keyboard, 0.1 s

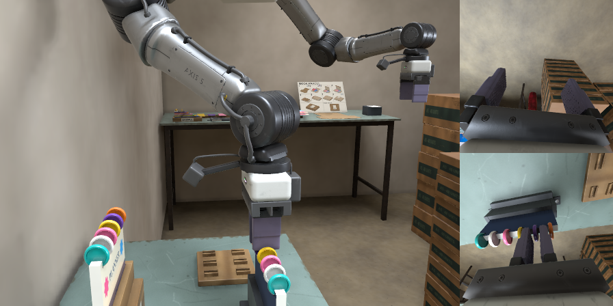R 48 239 532, 0 100 0, -10 0 99, 14. L 537 85 1172, 0 100 0, 9 0 100, 94. Base. Camera 387, 0 21 98, 100 1 0

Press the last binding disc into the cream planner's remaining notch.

R> r9 s3
